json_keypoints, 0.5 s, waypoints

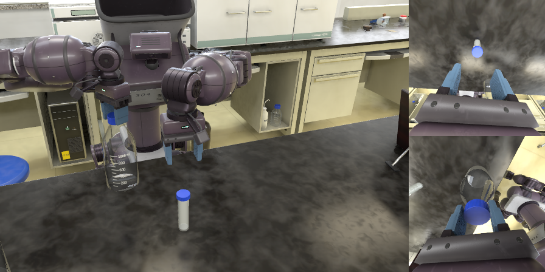R 610 -185 233, 1 0 -100, -88 -48 -1, 46. L 865 -64 229, 2 0 -100, -9 -100 0, 60. Camera 1565 -282 683, -82 32 -48, 35 94 2
{"right": {"points": [608.8, -184.8, 352.8, 639.4, -169.6, 233.2, 581.6, -200.8, 232.5]}, "left": {"points": [862.2, -64.7, 349.2, 861.2, -104.1, 229.0, 868.2, -24.7, 229.4]}}

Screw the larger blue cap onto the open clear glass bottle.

{"right": {"points": [610.2, -185.3, 354.8, 652.3, -165.2, 235.3, 571.0, -205.4, 234.3]}, "left": {"points": [864.1, -64.8, 347.7, 862.9, -104.2, 227.6, 869.9, -24.8, 227.9]}}
